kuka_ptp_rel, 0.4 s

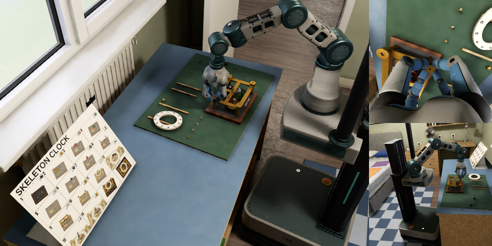R joints 81 -118 44 76 1 60 58, 483 117 104, 0 0 -100, 92 -39 0, 19, tips 0 -18 157, 18 0 157, 0 19 157, -19 0 157. Torso joints 525. Base. Camera -12 1253 1139, 35 -62 -70, -87 -49 0

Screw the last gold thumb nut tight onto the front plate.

PTP_REL {A1 1.90, A2 -1.46, A3 0.99, A4 -2.04, A5 -0.26, A6 1.11, A7 46.72}
GRIP(4.1)
